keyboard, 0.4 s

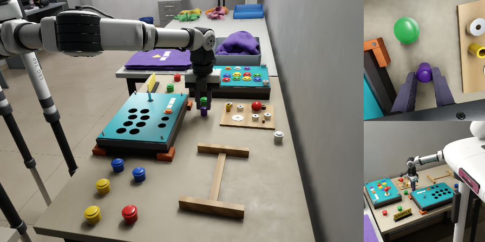R 44 443 811, 0 100 -1, 98 0 -21, 25. Base. Camera 480, -4 52 85, 100 7 0

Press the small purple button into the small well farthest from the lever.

> x25
